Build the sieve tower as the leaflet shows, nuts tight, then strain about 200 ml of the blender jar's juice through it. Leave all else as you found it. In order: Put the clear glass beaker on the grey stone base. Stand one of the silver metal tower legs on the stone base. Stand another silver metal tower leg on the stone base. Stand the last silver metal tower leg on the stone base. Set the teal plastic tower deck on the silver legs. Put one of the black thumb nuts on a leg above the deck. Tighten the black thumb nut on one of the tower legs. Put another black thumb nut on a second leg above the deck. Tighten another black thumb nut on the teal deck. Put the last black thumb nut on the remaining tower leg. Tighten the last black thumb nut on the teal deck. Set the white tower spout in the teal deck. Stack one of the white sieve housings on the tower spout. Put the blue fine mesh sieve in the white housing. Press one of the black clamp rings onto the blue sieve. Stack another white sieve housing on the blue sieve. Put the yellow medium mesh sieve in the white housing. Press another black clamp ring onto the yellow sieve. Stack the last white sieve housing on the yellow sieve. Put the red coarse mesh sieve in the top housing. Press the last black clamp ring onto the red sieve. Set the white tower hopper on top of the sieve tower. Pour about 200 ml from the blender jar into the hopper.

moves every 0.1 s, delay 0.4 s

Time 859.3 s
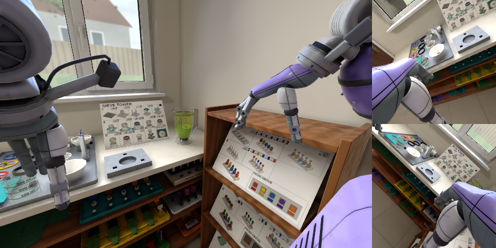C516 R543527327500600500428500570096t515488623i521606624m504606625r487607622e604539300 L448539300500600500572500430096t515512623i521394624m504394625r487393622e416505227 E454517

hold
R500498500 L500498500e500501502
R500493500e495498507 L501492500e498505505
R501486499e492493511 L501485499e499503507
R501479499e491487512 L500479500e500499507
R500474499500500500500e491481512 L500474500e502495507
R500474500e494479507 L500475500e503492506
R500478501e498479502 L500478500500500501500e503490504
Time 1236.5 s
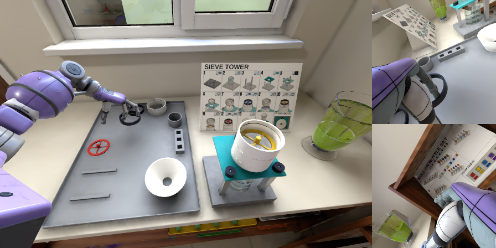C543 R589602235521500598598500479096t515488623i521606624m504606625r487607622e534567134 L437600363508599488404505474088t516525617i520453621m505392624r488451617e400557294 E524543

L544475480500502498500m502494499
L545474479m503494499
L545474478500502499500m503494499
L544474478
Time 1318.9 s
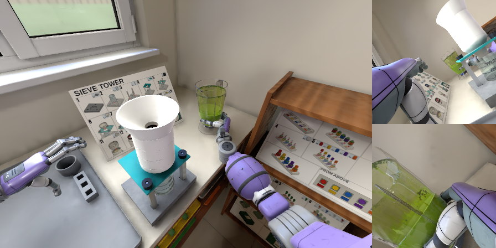C539 R532607396442503581581494558096t516488623i521605624m506596627r488595621e563600274 L416597315548571552452571448096t516536606i521370607m504369608r487369605e402590211 E482539

R501504499497500499500
R501505499497500499500
R501504500
R500503500
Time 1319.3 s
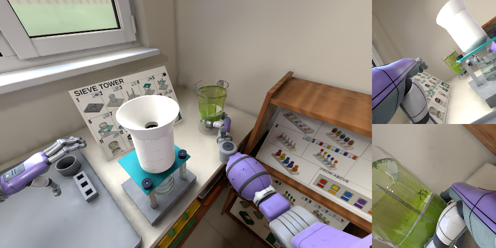C539 R533608396442504581581495558096t515488623i521605624m506596627r488595621e564600273 L416597315548571552452571448096t516536606i521370607m504369608r487369605e402590211 E482539

Rt496529502m499482499
hold
hold
Rt497523502i500503499m498486499r500484500
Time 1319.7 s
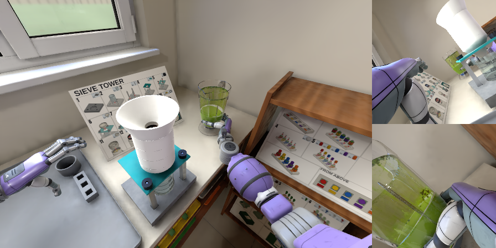C539 R534609395442506581581496558096t515488623i521605624m506595627r488595621e565601273 L416597315548571552452571448096t516536606i521370607m504369608r487369605e402590211 E482539

Rt497524502i501502500m498485499r498485501
Rr495489502
R500500501499500500500t497521501i501497501m499481499r494490503
Rr494490503
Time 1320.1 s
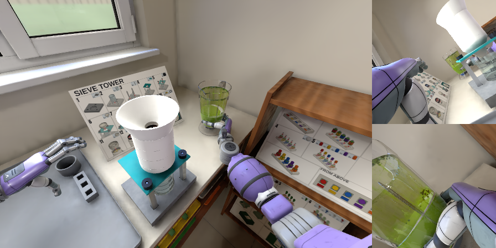C539 R534609395442506581581496558096t515488623i521605624m506595627r488595621e565601272 L416597315548571552452571448096t516536606i521370607m504369608r487369605e402590211 E482539

Ri501498501r496487502
Ri501498500r499484500
Rt497521500r501484500
hold
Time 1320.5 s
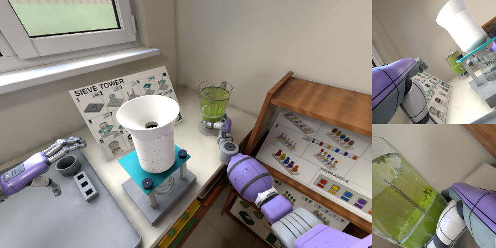C539 R533609395442507581581496559096t515491623i521608623m504598627r481592624e565601272 L416597315548571552452571448096t516536606i521370607m504369608r487369605e402590211 E482539

hold
Rt496521500i501500500
hold
R502502501t495522500i500500499
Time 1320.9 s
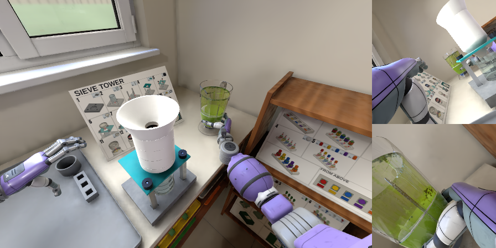C539 R533609395441507581581495559096t516492623i521607623m504598627r478591624e565601273 L416597315548571552452571448096t516536606i521370607m504369608r487369605e403590211 E482539

R502501501i500500499
R502498501
R503495501
R503492501
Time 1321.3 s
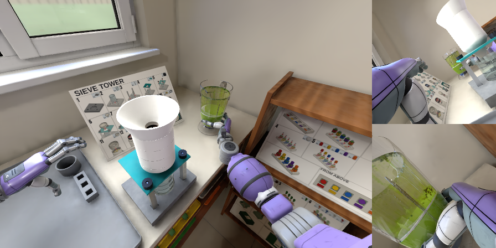C539 R533608395441507581581495559096t517492624i521608622m503598627r478590624e565601273 L416597315548571552452571448096t516536606i521370607m504369608r487369605e403590211 E482539

R501489501
R500487500
hold
hold
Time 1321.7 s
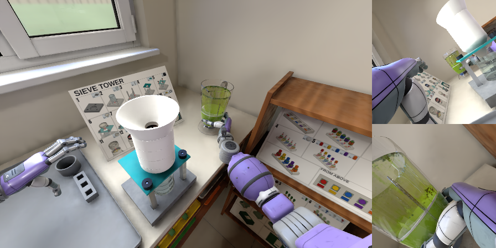C539 R533608395442508581581496559096t517493624i521609621m502599627r477590624e566600272 L416597315548571552452571448096t516536606i521370607m504369608r487369605e402590210 E482539

hold
hold
R498490496502501499500
R497482492503502498500
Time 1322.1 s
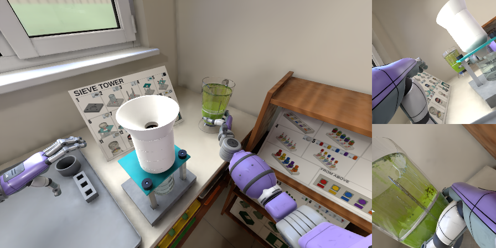C539 R534605395442508581581497559096t516493624i521609621m501599627r476590624e567600273 L416597315548571552452571448096t516536606i521370607m504369608r487369605e402590210 E482539

R496473487504503497500
R495468483505504496500t496522500i501500500
R494466481506505496500t497522500i501500499
R494466480507504496500
